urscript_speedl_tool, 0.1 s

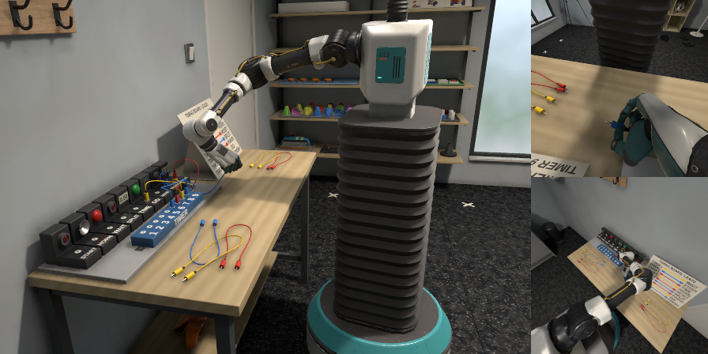R -149 516 1530, 2 84 54, 92 19 -33, 1, tips 18 35 105, 19 57 107, 7 45 62, -10 42 56, -22 42 51. Base. Camera 1307, -1 34 94, 100 3 0

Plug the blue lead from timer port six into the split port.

speedl(in_tool([-0.117, -0.038, -0.124, 0.48, -0.19, 0.37]), a=5)
rq_move(255)
set_thumb([0.000, 0.000, 0.000])
set_index([0.000, 0.000, 0.000])
set_middle([0.000, 0.000, 0.000])
set_ring([0.002, 0.010, 0.000])
set_little([0.000, 0.000, 0.000])
set_base([0.000, 0.000, 0.00])
